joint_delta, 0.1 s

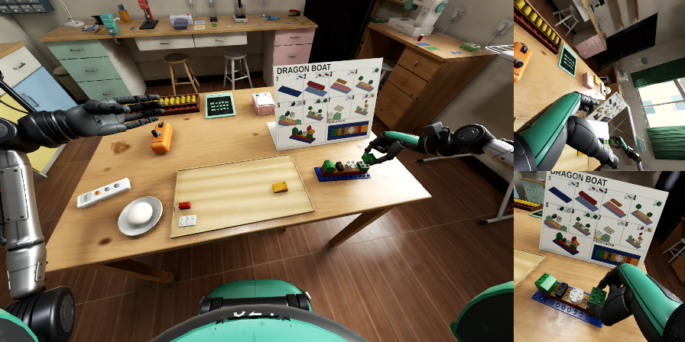R joints 19 77 -22 91 105 -42 -3, 517 -397 83, -1 43 -90, 100 5 1, 15, tips 16 25 124, 15 65 125, 7 45 63, -10 43 56, -22 42 51. L joints 17 27 21 108 97 -76 60, 498 239 299, 0 -99 13, -93 5 37, 96, tips 15 12 123, 21 -106 124, 4 -106 125, -13 -107 122, -28 -104 102. Torso joints 229. Base. Head -2 44. Camera 142 -3 511, 61 -2 -79, -3 -100 0

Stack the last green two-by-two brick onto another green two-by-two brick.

R499491497493496502494486t504539484i507464482m500500500r500500500l501500500 B500500500
